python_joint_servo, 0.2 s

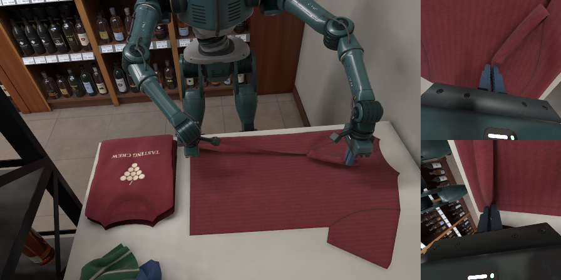R joints 79 12 -109 49 -67 91 -56, 480 -124 835, -49 0 -87, 87 0 -49, 4. L joints 80 34 -101 36 -81 71 -88, 609 392 847, 3 0 -100, -100 1 -3, 5. Torso joints 417. Base. Camera 1237 -53 1678, -68 -1 -73, 6 100 -6
right.servo_j([1.387, 0.217, -1.899, 0.863, -1.162, 1.596, -0.970])
right.gripper.move(0.004)
left.servo_j([1.392, 0.588, -1.770, 0.636, -1.414, 1.241, -1.543])
left.gripper.move(0.005)
torso.move(0.417)
base.move(0.000, 0.000, 0.000)

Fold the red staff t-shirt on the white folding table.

right.servo_j([1.379, 0.201, -1.900, 0.827, -1.162, 1.606, -0.988])
right.gripper.move(0.000)
left.servo_j([1.372, 0.545, -1.761, 0.551, -1.405, 1.234, -1.584])
left.gripper.move(0.006)
